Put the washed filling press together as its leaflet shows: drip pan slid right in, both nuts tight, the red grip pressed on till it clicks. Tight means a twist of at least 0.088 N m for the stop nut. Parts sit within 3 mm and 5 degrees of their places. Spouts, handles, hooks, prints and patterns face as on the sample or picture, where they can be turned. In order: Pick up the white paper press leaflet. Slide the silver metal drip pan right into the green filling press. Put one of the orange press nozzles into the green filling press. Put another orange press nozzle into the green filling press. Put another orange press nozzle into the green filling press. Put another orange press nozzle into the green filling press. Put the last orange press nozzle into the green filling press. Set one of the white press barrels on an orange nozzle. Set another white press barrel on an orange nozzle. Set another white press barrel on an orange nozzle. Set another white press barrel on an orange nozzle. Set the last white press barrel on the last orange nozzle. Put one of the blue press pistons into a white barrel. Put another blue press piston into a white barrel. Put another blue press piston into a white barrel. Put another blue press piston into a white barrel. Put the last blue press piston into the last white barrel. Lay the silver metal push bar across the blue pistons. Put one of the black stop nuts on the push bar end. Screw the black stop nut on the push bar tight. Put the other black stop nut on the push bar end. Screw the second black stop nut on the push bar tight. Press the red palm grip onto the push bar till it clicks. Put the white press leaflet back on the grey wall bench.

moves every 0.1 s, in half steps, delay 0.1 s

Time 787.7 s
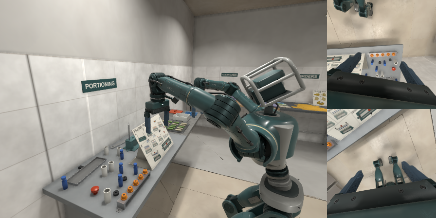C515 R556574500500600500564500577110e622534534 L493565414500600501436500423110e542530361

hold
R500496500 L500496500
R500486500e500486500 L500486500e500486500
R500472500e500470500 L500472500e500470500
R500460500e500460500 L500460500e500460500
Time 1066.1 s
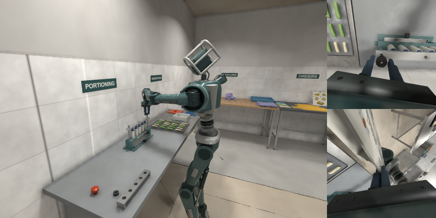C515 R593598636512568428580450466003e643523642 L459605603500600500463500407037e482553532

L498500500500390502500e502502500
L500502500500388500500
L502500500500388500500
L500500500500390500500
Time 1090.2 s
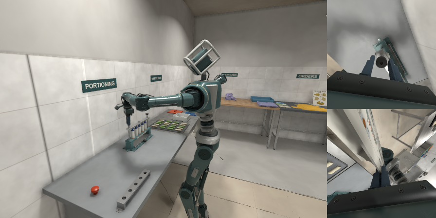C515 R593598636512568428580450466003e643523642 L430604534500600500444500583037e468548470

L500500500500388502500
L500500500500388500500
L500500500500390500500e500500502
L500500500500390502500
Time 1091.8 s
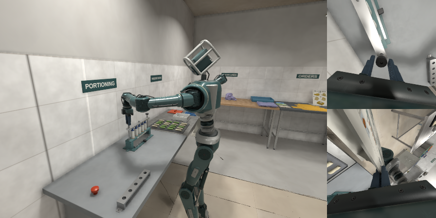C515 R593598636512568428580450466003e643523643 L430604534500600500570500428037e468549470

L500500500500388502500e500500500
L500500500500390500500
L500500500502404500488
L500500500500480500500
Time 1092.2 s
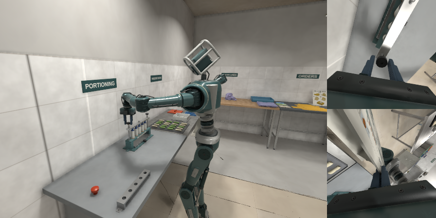C515 R593598636512568428580450466003e643523642 L430604534500600499600500502037e468550470

L500500500500564500500e500490498
L500500500500604500500
L500500500500610500500
L500500500500610498495
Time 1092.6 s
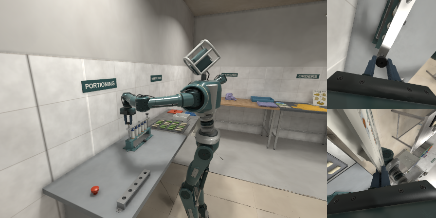C515 R593598636512568428580450466003e643523642 L430604534500600500595500469029e468549470

L500500500500612498500
L500500500500612498500e500496500
L500500500498612498500
L500500500498610498500
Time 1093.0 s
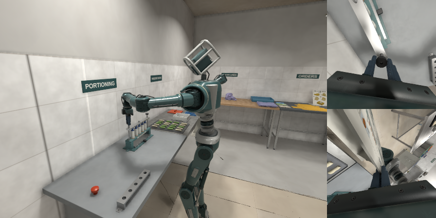C515 R593598636512568428580450466003e643523642 L430604535500600500542500409029e468549470

L500498500498610498500
L500498498498612498500e500492500
L500498498500612500500
L500498498500610500500
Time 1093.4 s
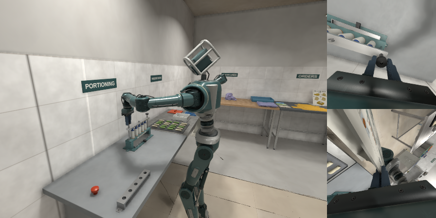C515 R593598636512568428580450466003e643523642 L430604535500600500452500412029e468548470

L500498498498610498500
L500498498498612498500e498494506
L500498498500612500500
L500498498500610500500
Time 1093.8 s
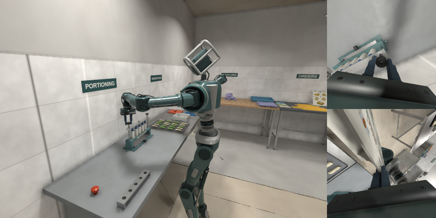C515 R593598636512568428580450466003e643523642 L430604535500600500406500466029e468548470

L500498498498610498500
L500498498498612498500e500492500
L500498498500612498500
L498498498500610498500
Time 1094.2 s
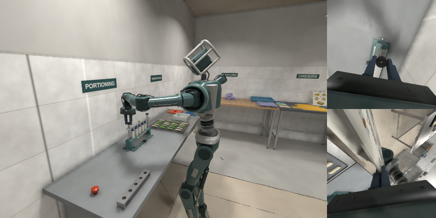C515 R593598636512568428580450466003e643524642 L430605535500600500411500546029e468548470

L498498498498610498500
L498498498498612500500e500496502
L498498498500612498500
L498498498498610498500
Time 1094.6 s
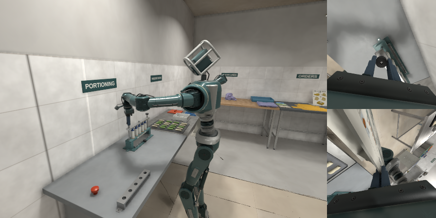C515 R593597636512568428580450466003e643523642 L430605535500600500485500599029e468547470

L498498498498610500500e500492500
L498498500500612500500
L498498500500604500500
L498498500500564500500
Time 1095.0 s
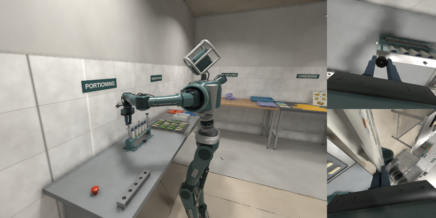C515 R593598636512568428580450466003e643523642 L430605535500600500562500579029e468547470

L498498500500524500500
hold
hold
L498500500500498500510
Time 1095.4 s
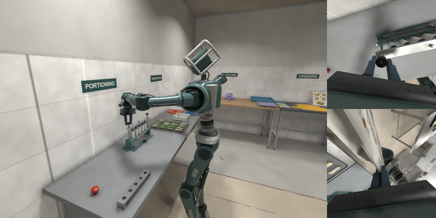C515 R593598636512568428580450466003e643523642 L430605535500600500576500565029e468547470

L498500500500492500508
L500502500500454500500
L502502500500412500500e500500500
L502500500500392500500
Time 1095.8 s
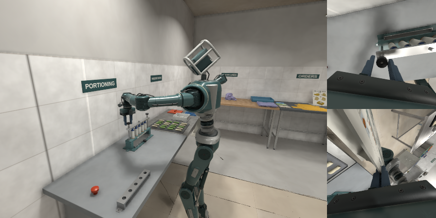C515 R593598636512568428580450466003e643523642 L430605534500600500566500575037e468547470

L500500500500388502500
L500502500500388502500e500500500
L500500500500390502500
L500498500500390500500
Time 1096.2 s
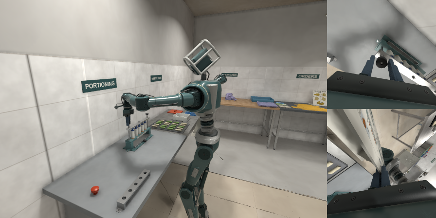C515 R593598636512568428580450466003e643523643 L430605534500600500480500598037e468547470

L500500500500388500500e500498500
L500502500500388502500
L500500500500390502500
L500500500500390500500
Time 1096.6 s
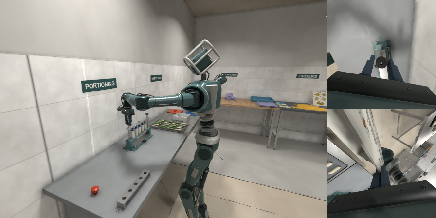C515 R593598636512568428580450466003e643523642 L430605535500600499415500552037e468548470

L500500500500388500500e500500502
L500500500500388502500
L500500500500390502500
L500500498500390500500e500502500
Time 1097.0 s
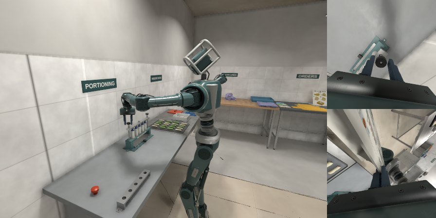C515 R593598636512568428580450466003e643523643 L430605535500600499402500482037e468548470

L500500500500388500500
L500500500500388502500
L500500500500390502500e500496498
L500500500500390502500
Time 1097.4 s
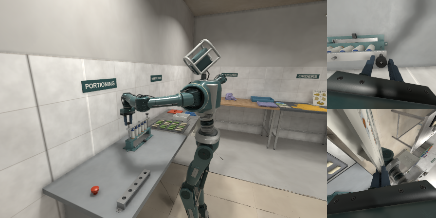C515 R593598636512568428580450466003e643523643 L430605534500600499455499411037e468548470

L500500500500388502500
L500500500502388502500
L500500500502388502500e500500498
L500500500500388500500
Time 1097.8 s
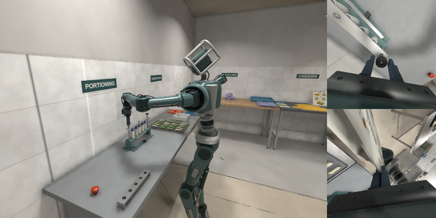C515 R593598636512568428580450466003e643523642 L430605534500600500536500407037e468549470

L500500500500390500500
L500500500500390502500
L500500500500388502500e500500500
L500500500500388502500
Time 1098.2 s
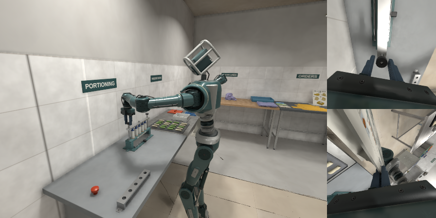C515 R593598636512568428580450466003e643523642 L430605534500600499593500463037e468550470

L500500500500404500488
L500500500502482500500
L500500500500564500500e500494498
L500500498500604500500
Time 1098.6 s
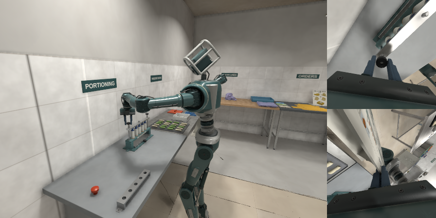C515 R594598636512568428580450466003e643523642 L430605535500600500600500499029e468550470

L500500498500610498500
L498500498500610498495
L498500498500612500500e500494498
L498500498500612498500
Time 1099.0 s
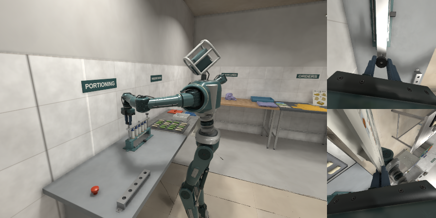C515 R594598636512568428580450466003e643523642 L430605535500600500567500426029e468549470

L498500498498610498500
L498500498498610500500
L498500498498612500500e498492504
L498500498498612500500
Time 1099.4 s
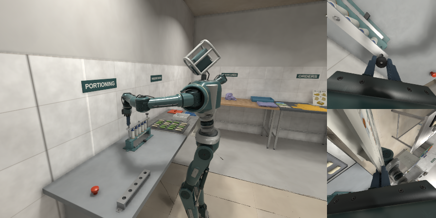C515 R594598636512568428580450466003e643523642 L430605535500600500491500400029e468549470

L498500498498610500500
L498500500498610498500
L498500500498612498500e500492502
L498500500500612500500
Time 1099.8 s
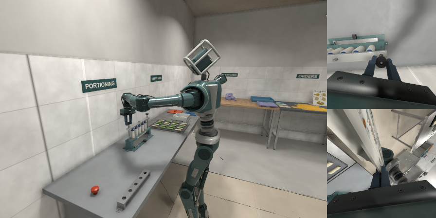C515 R594598636512568428580450466003e643523642 L430605534500600500421500439029e468548470

L498500500500610500500
L498500500500610500500
L500500500500612500500
L500500500500612498500e500494500
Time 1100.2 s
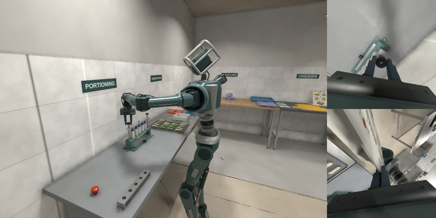C515 R594598636512568428580450466003e643523642 L430605534500600500401500517029e468548470

L500498500498612498500
L500498500498610498500
L500498500500610498500
L500498500500612498500e500496500
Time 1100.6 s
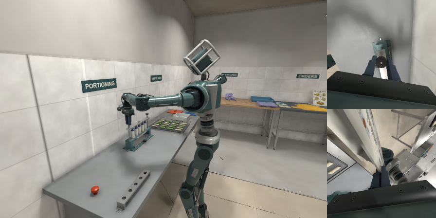C515 R593598636512568428580450466003e643523642 L430605535500600500446500584029e468548470

L500498500500612498500
L500498500500612498500
L500498498498610498500
L500498498498610500500e500494500
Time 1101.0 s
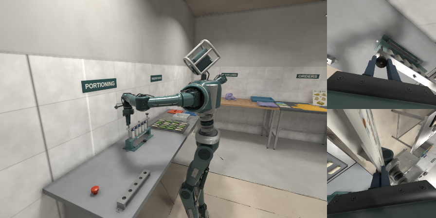C515 R593598636512568428580450466003e643523642 L430605535500600500526500597029e468548470

L500498498500604500500
L500498498500566500500
L500498498498524500500
hold
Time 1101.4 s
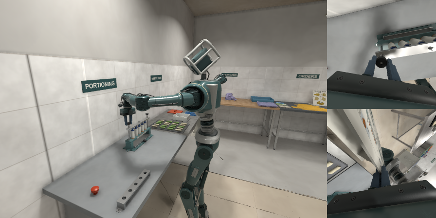C515 R593598636512568428580450466003e643523643 L430605535500600500576500566029e468547470

hold
L500498498500454500510
L500498498500408500508e500494498
L500498500500390502500
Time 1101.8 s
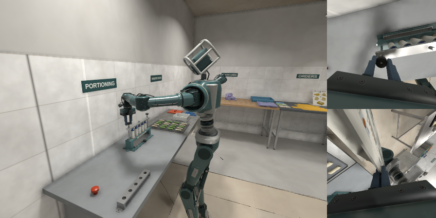C515 R593598636512568428580450466003e643523642 L430605534500600500559500581036e468547470

L500500500498388502500
L500500500500388500500
L500502500500390500500
L500502500500390502500e500498500
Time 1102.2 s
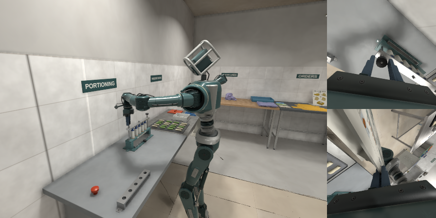C515 R593598636512568428580450466003e644524642 L430605534500600500481500598037e468548470

L500500500500388502500
L500500500500388502500
L500502500500388500500e500502502
L500500500500390500500
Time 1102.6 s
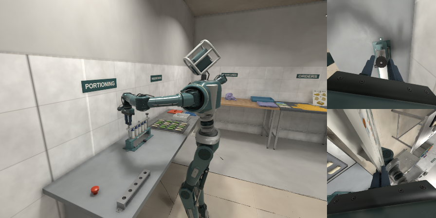C515 R593598636512568428580450466003e643523642 L430605534500600500420500561037e468548470

L500500500500390500500
L502500500500388502500e500498498
L500500500500388502500
L500498500500390502500
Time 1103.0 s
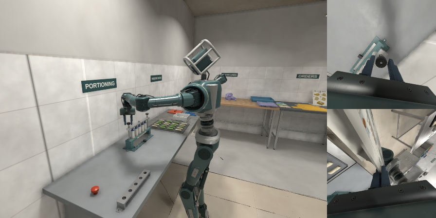C515 R593598636512568428580450466003e643524642 L430605534500600499404500472037e468548470

L500500500500390500500
L500502500500388500500e500502502
L500500500500388502500
L500500500500390502500
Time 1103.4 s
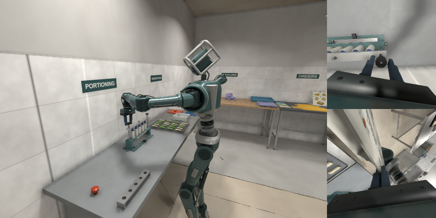C515 R593598636512568428580450466003e643523642 L430605534500600499455499410037e468549470

L500500500502390502500e500500498
L500500500502388502500
L500500500500388502500
L500500498500388500500e500502500
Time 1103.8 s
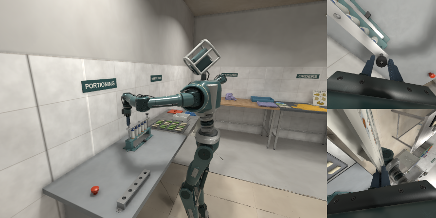C515 R593598636512568428580450466003e643523642 L430605535500600500536500407037e468549470

L500500500500390500500
L500500500500390502500
L500500500500388502500e500500500
L500498500500388502500
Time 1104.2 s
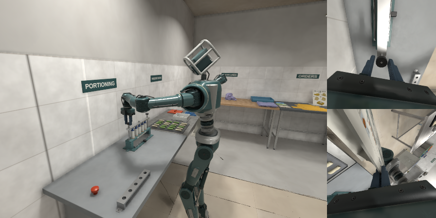C515 R593598636512568428580450466003e643523642 L430605534500600499588500453037e468550470

L500500500500404502488
L500502500500482500500
L500500500500564498500e500492498
L500500500500602498500
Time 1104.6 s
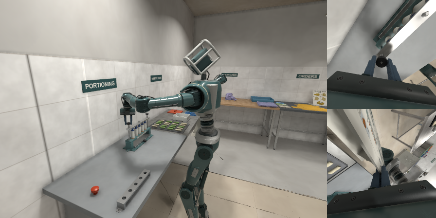C515 R594598636512568428580450466003e643523642 L430605534500600499600500499029e468549470

L500500500500610498500
L500500500500612498496
L500500500500612498500e500496500
L500500500500610498500
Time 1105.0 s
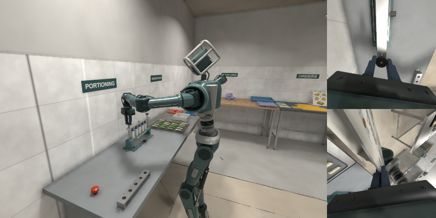C515 R593598636512568428580450466003e643523642 L430605535499600500567500426029e468549470

L500500500498610498500
L500500500498612498500
L500500498498612498500e498494504
L500500498498612498500
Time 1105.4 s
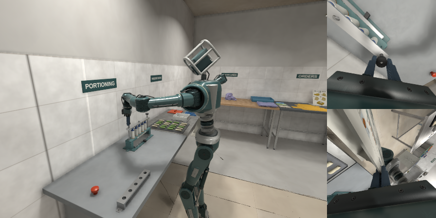C515 R593598636512568428580450466003e643523642 L430605535500600500502500400029e468549470

L500500498498610498500
L500500498498610498500
L500500498498612500500e498492504
L500500498500612500500
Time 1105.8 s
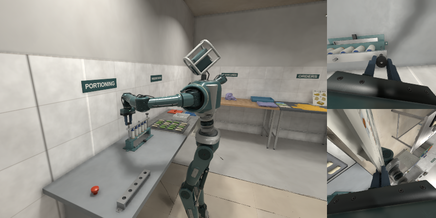C515 R593598636512568428580450466003e643523642 L430605535500600500421500439029e468548470

L500498498500610498500
L500498498498610498500
L500498498498612498500
L500498498498612498500e500492500
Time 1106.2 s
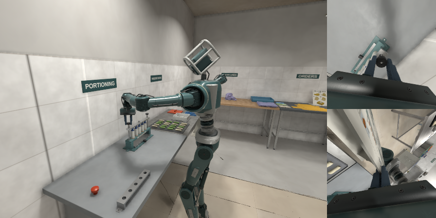C515 R593598636512568428580450466003e643523643 L430605535500600500401500517029e468548470

L500498498500612498500
L498498498498610498500
L498498498498610498500
L498498498500612498500e500492500
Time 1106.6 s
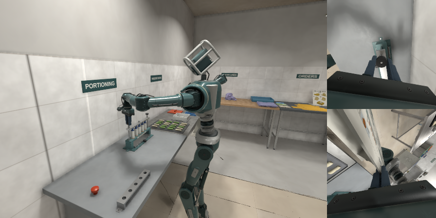C515 R593598636512568428580450466003e643523642 L430605535500600500446500584029e468548470

L498498498498612500500
L498498498498610500500
L498498498500610500500
L498498498500610500500
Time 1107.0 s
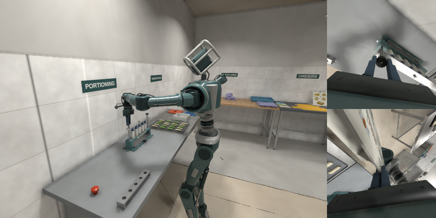C515 R593598636512568428580450466003e643523642 L430605535500600500525500597029e468547470

L498498500498604500500e500496502
L498498500498566500500
L498498500500524500500
hold
